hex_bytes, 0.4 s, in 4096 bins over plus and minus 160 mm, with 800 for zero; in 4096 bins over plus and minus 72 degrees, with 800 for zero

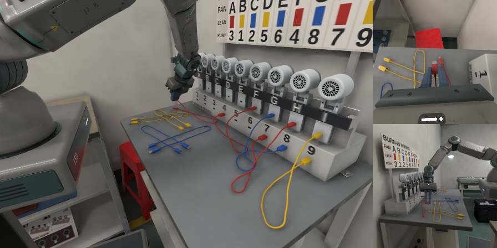R -72 294 828, -33 82 46, 81 0 59, 15. Camera 1173, -3 46 88, 100 7 0

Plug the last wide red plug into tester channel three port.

6348CE6775DE80DB17FF7
